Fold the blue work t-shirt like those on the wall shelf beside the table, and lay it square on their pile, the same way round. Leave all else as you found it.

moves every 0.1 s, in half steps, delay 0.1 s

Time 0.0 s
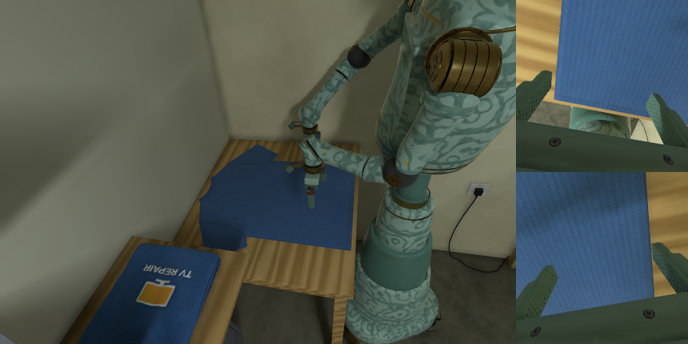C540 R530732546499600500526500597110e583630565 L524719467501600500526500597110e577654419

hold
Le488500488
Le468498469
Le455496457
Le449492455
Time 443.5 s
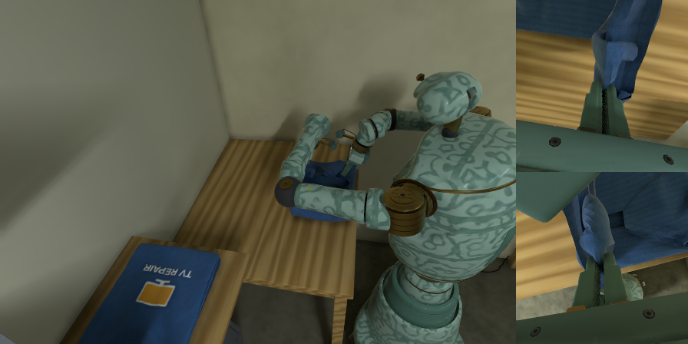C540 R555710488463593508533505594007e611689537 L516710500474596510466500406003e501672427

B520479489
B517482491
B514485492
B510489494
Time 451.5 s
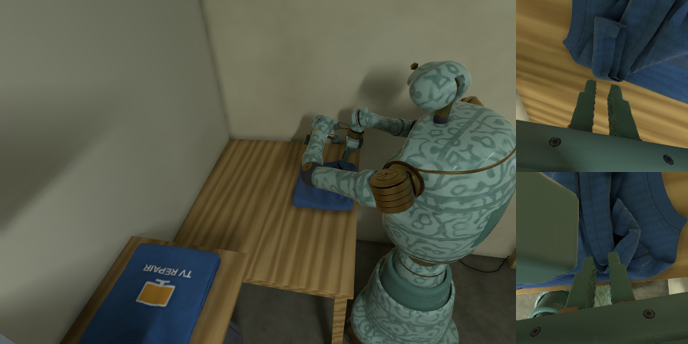C540 R566738538471596495523511597016e648716550 L530739552477593527469520407016e523693467

R487494464510502498500 L497494460504502496500
R487496462510502498500 L495496460504502496497
R487498464510502498500 L493500460502502496500
R485502466510502498497 L493504460502502496500
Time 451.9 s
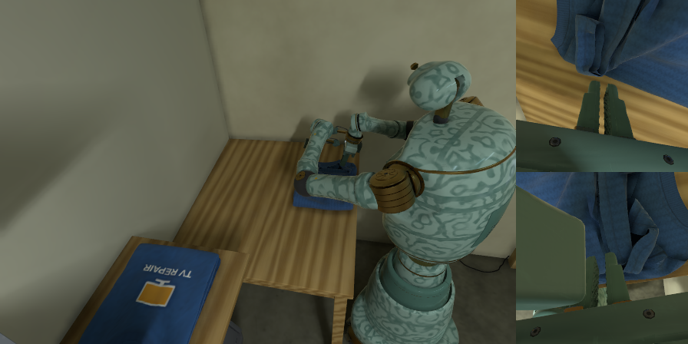C540 R563737530473596503524504597010e641715549 L529738543480593530468523408007e517696459

R487508466508504498500 L493508462502500496500
R487512466508504498495 L493512462500500496500
R489514468508502498500 L493516464500500496500
R488516470508502498500 L495518466500502496493
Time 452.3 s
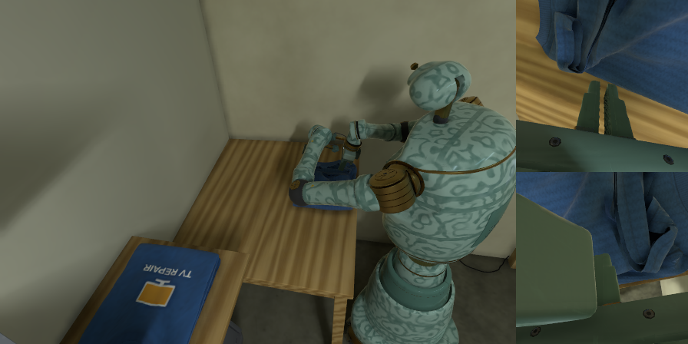C540 R560739522474596511527496596000e633715546 L527740534483593532468525409007e511699449

R490518472508502498500e478512476 L494520470502502496500
R492518474508502498500 L494518474
R496512484 L496512482
hold
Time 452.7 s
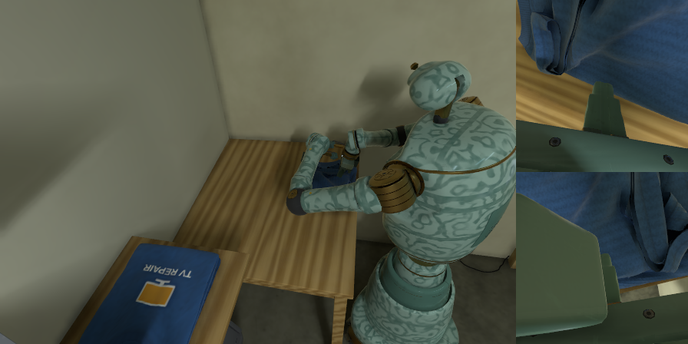C540 R558742517476596516528491596000e629716543 L525744529485593533468527409000e509701444

hold
L500500500
hold
hold
hold
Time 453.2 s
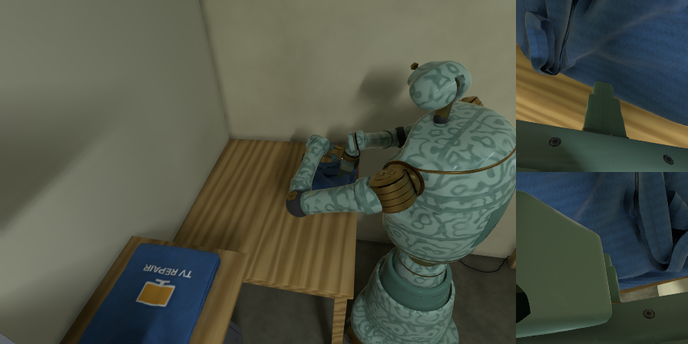C540 R558743517476596517528491595000e629717542 L525744528485593533468527409000e509701443

hold
R502512500 L500512502
R502524502500500498500 L500524504
R504530506 L502532506
R506528508500500498500 L502530506502500500500
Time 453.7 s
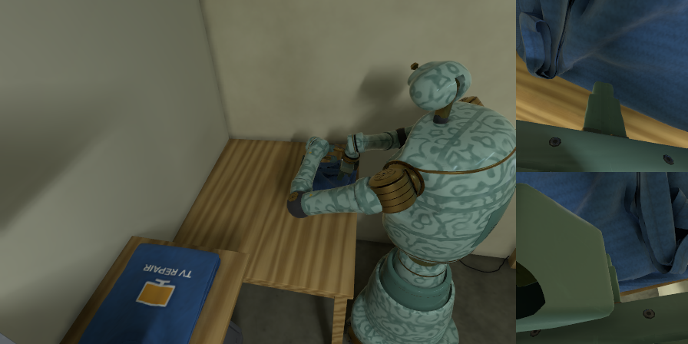C540 R558746517477596517528490595000e630718542 L525748529485593533468527409000e509703443

R506526510500500498500 L502528508
R506524510500500498500 L504526510
R506520510500500498500 L504522512
R506512512500500498500 L504516512502500500500
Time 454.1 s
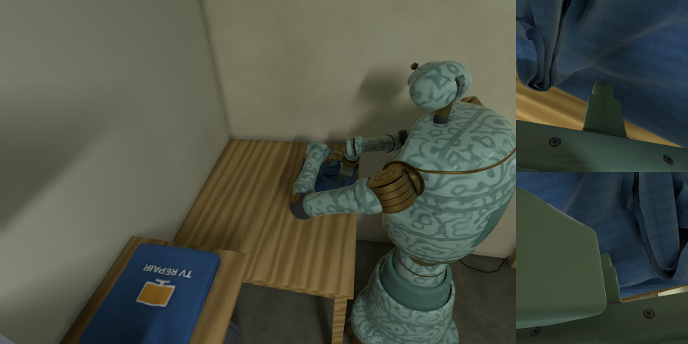C540 R559752519478596516528490595000e633720541 L526754531485593533468527409000e512705443

R506506516 L504510514
R508504520498500498500 L504506516502500500500
R510502522 L506502520504500500500
R510500524498500498500 L508500524504502502500
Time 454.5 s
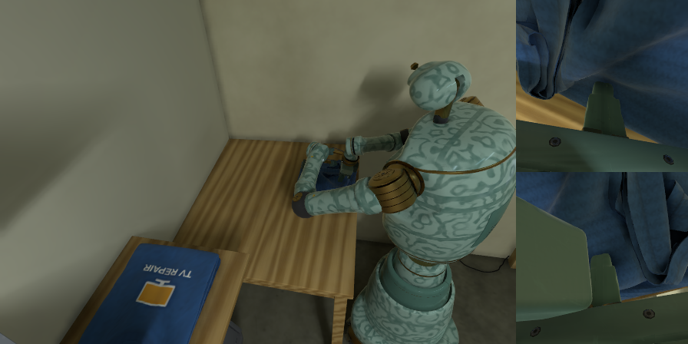C540 R560753523480597516528490596000e636720542 L526756534485593534468529410000e514706445

R510500528 L510500528504502502500
R511500532498500498500 L509500532
R511502536 L509500534504500500500
R511500536498500500500 L509500534504500502500
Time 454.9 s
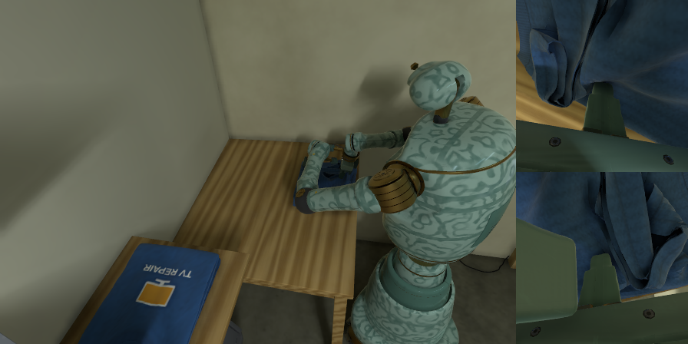C540 R563754529481597514528491596000e639719544 L528757540485592537467530410000e517706450

R511500534498500500500 L509500536504500502500
R513500534498500498500 L511498536504502502500
R513502536498498498500e520500506 L509498536504502502500
R511502534496498500500 L509500534504500502500
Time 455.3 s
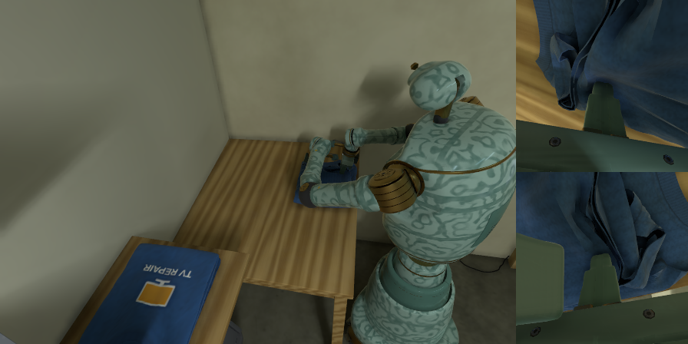C540 R565754538482598512527493596000e644718548 L530757549484591539466532412000e522705457

R511504536 L511500536506500502500
R513504538498500502500 L511500538506502502500
R513504538496500502500 L511500540506502504500
R515502538 L511500540
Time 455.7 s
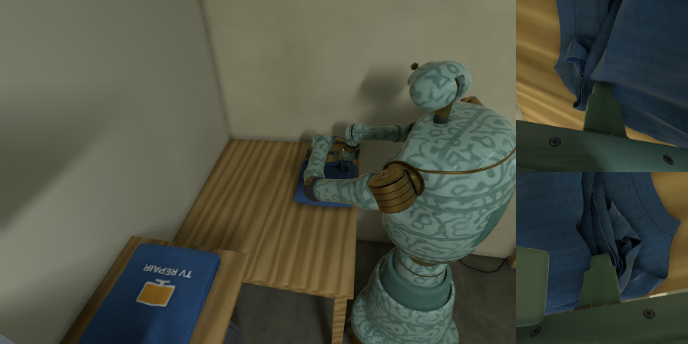C540 R568755546481598509527496596000e649717549 L533757557483589543465535413000e527704463

R513502536496500500500 L511500538504500502500
R511502534 L509498534506502502500
R510502528498498502500 L508498530506502504500
R510502526498498502500 L506498526506500504500
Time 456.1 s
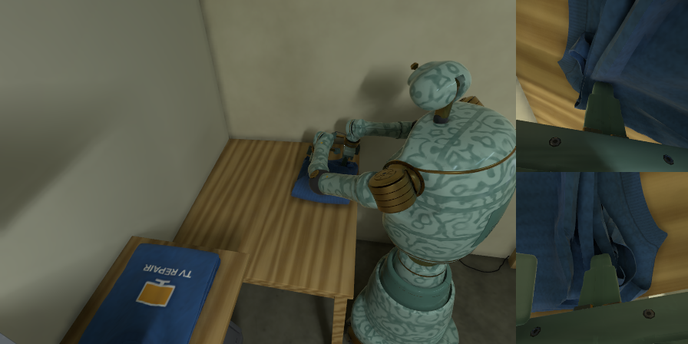C540 R570755552481598507527498596000e652716551 L534757564482587545464537414000e531702468

R506496520496500502500 L506496520504500502500
R504490514496500502500 L506490514
R504476510496498504500 L504480510
R504466508496498504500 L504468510
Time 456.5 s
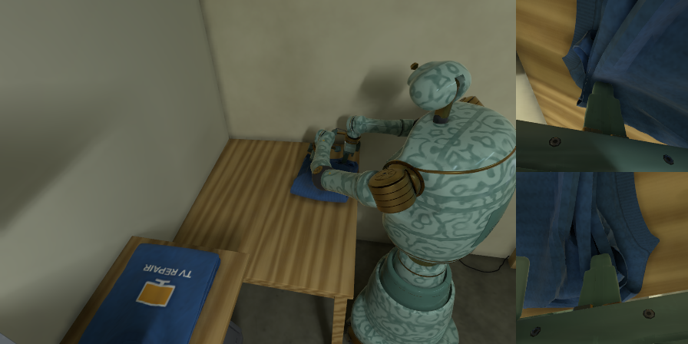C540 R571754556479598504526501597000e654715552 L536756568481586547463538415000e535701471

R502460506496500504500 L502460508
R500460504498500504500 L502458504
R500464502498498504500 L500462500
R500468498498498504500 L500466500498500500500
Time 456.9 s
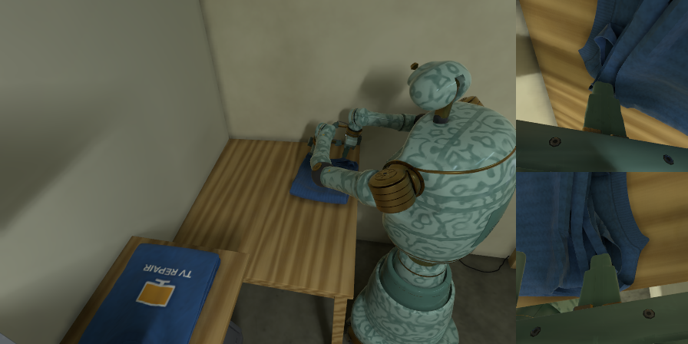C540 R572746558476597502525504597000e655711555 L536748569481586547463538415000e534698472

R500472494500500504500 L500472496496500500500
R498474492 L500474492496498500500
R498476488502500504500 L498476488496498498500
R496478486 L496476486494498498500
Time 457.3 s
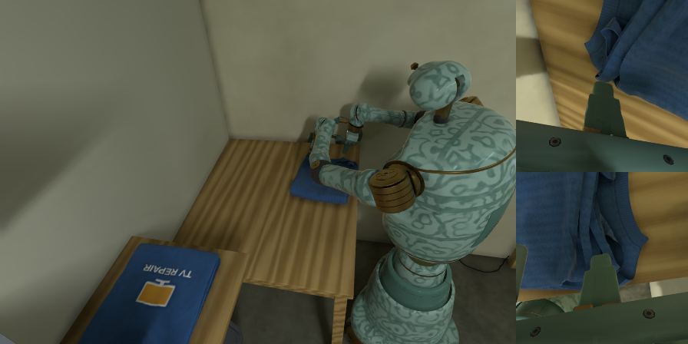C540 R571740556473596502525505597000e656709557 L536742568481588544464536414000e532695473

R496478482500500504500 L496476484
R494478480500500504500e492500500 L496478482496498500500
R494480476 L494480478494498500500
R492482474502500502500 L494480474494498498500
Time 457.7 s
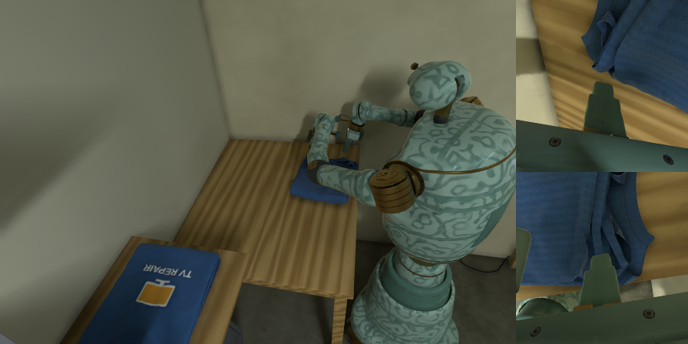C540 R570736553471596502524505597000e655708557 L535738565480589541465533412000e530694472

R492482474502500504500 L492482474494500498500
R492482472500500504500 L492484472
R493484468500500504500 L494484470496498500500
R493486468 L493486468494498500500
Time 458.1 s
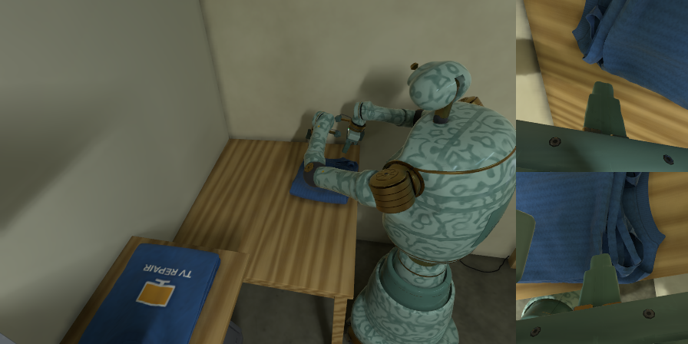C540 R569732547468595503524505597000e653707558 L533734559481590538466531411000e527694469

R493486466500500502500 L493488468494498498500
R491488466500500502500 L491488466496498498500
R491488466500500504500 L493488466496500500500
R493490468 L493490468496500500500
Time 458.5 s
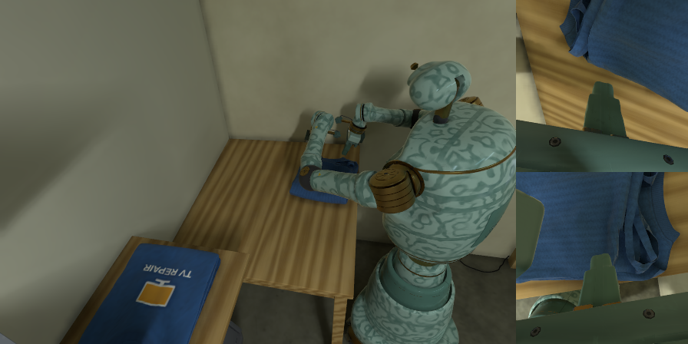C540 R567730540467594504525505597000e650707558 L531731552481592535468528410000e522694466

R496494478 L496494480
L498498492
hold
hold
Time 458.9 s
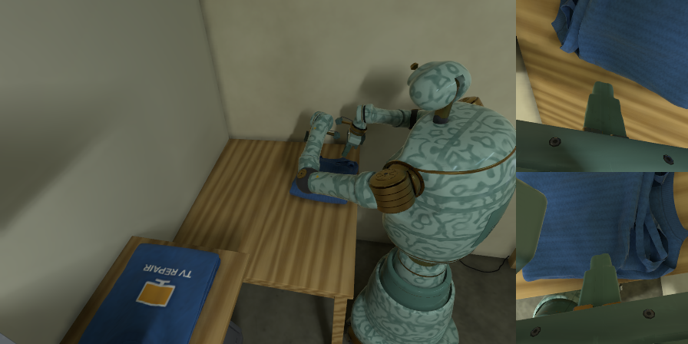C540 R566729537466594504524505597000e647706558 L530730549482592534467527409000e520695463

hold
hold
L502498500
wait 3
B499499503
B496497513
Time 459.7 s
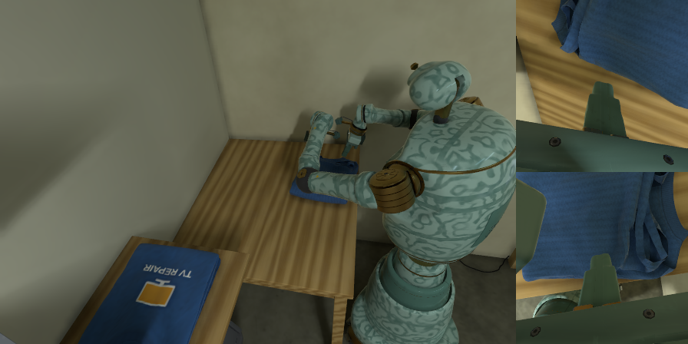C540 R566729537466594503524505597000e647706558 L530730549482592534468527409000e520695463

B491494527
B486491540
B482489552
B479486563
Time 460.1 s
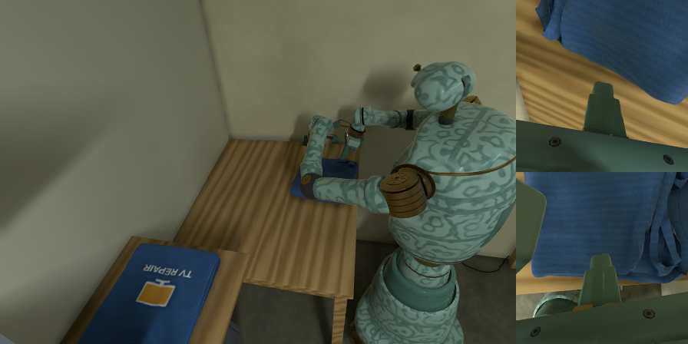C540 R563729530466594500516505599000e643706558 L526730539479592532476527407000e522695455

B477484571
B476484574
B475483576
B475483575
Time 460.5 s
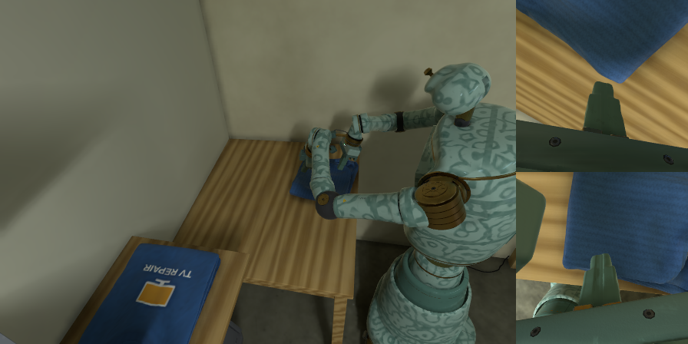C540 R557729512466594493495505600000e630706557 L519730514473592527495527404000e532695432

B476484571
B479486564
B482489554
B486491542
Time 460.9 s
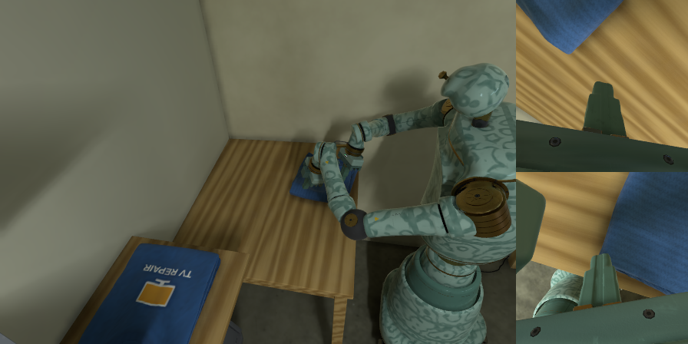C540 R555729495468594487475505597000e618706553 L518730489468592521515527405000e548695410

B490494529
B495497515
hold
hold
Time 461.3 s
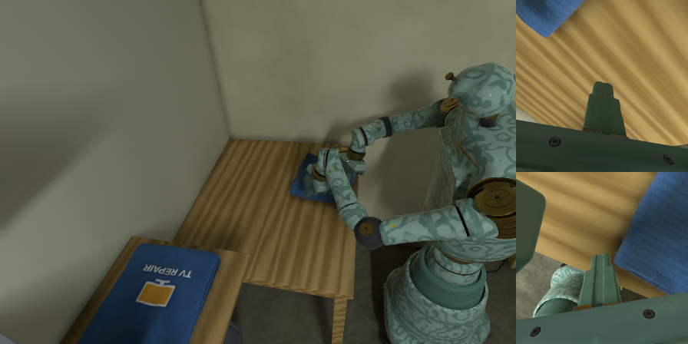C540 R555729488469594485468505595000e612706550 L519730479466592519522527406000e556695401

hold
hold
hold
hold
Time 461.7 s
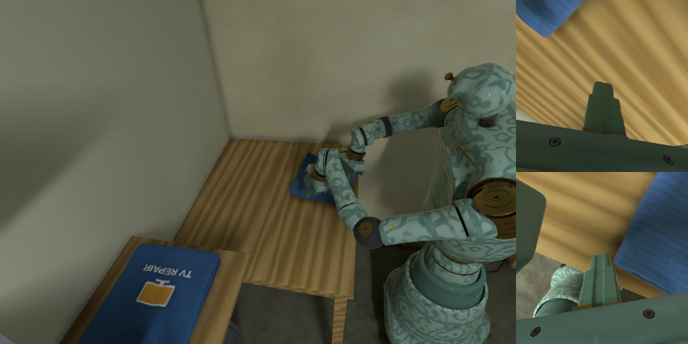C540 R555729488469594484468505595000e612706550 L519730480466592518522527406000e556695401

R498498512504492502500 L500496490504492500500
R496496524510486502510 L500494482506484500510
R494494530512484502507 L500494476508480498507
R492494530512482502500 L500494478508480498500
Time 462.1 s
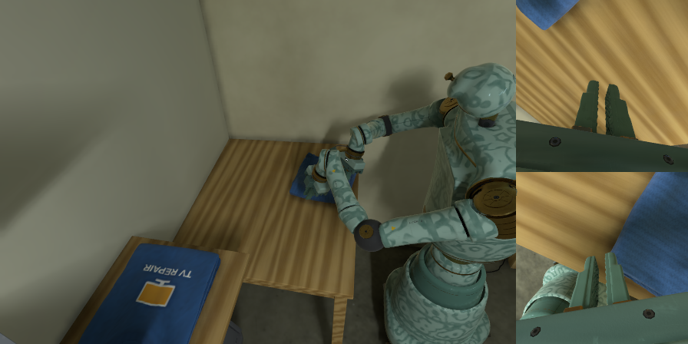C540 R555729492469594487462501593009e613706551 L519729477465592519529529409006e556695400

R491496532512480504500 L498494478508480498504
R493496532514480504505 L500494480510480498505
R494496530514480502500 L502494480510478498500
R492496530514480502500 L502496480508478500500
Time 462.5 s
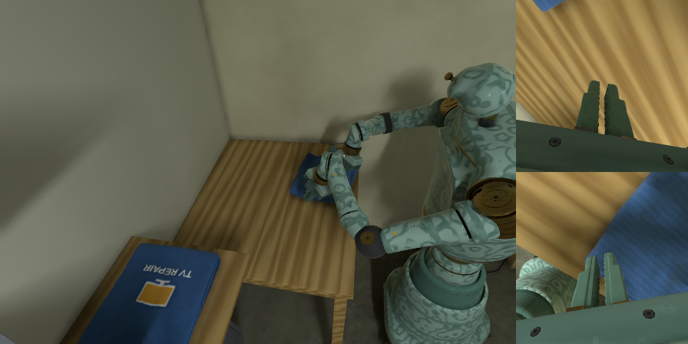C540 R552728499469595492448490585008e614703554 L519728472463591520544536418008e556697394

R490498530514480504500 L502496480508478500500
R492498530514480504504 L504496482510476498504
R492496528514480504500e506502502 L504496484510476498500
R490496528516480504500e506504502 L504496484510476498500
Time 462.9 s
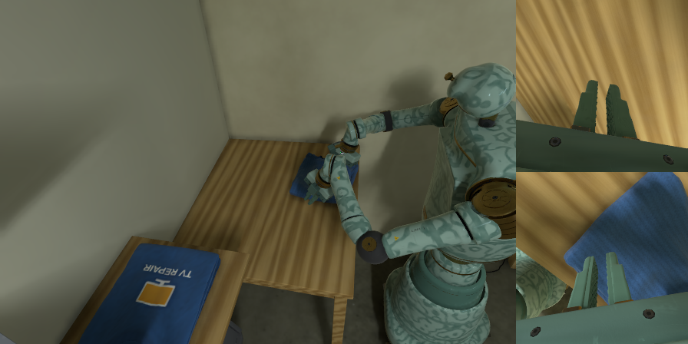C540 R551727505468594496438482576012e615703556 L519728469461590519556540427012e556698391

R490498528516478504500 L504496484510476498500
R490498528516478504504 L504498486510476498505
R490496526516478504500 L506498486510476498500
R490496526516478504500 L506496488510474498500
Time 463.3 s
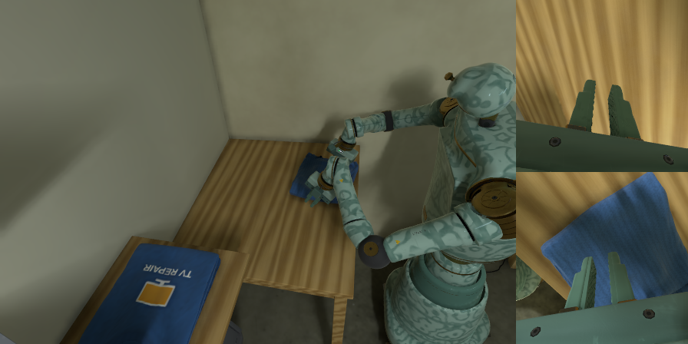C540 R548727511465594501427472562016e616703556 L520727466459589519568544442017e556699388

R490498524516476502500 L506496488510474498500
R490498522516476502505 L506498490510474498505
R488498520516476504500 L508498492512474500500
R488498518516476504500 L508498492512474500500
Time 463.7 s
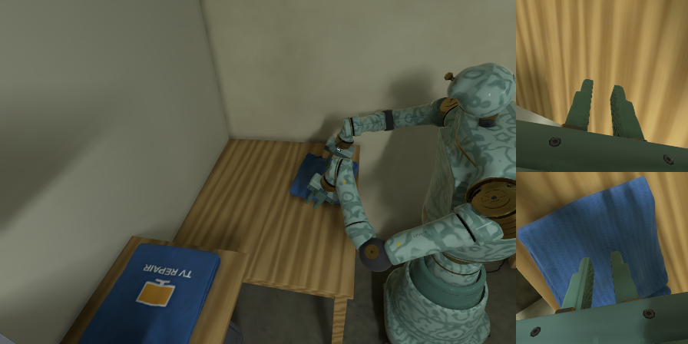C540 R546727516462592506418464545021e617703557 L521727463456588517578547460022e557700386

R488500518516476504500 L508500492510474498500
R488498516516476504505e504510496 L508498492510474498505
R488498514516476504500 L510498494512472498500
R486498512516476504500 L510498494512472498500
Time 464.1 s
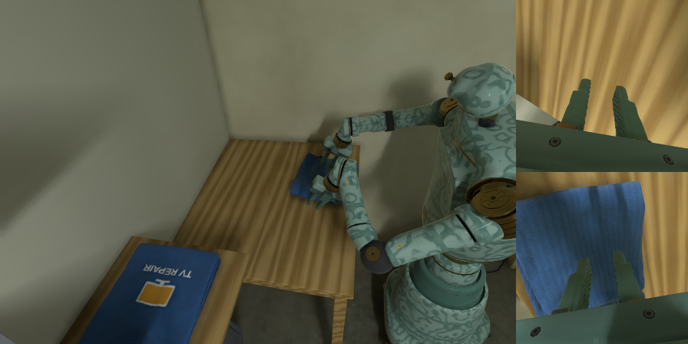C540 R543727519458591509413458525026e618704557 L523726462454587516585549479027e557701386

R486498512518476506500 L510500496510472498500e508512506
R486500510518476506504 L510500496512474498504
R486500508516476504500 L512500498514476498500
R486500504516476500500 L514500500516476498500
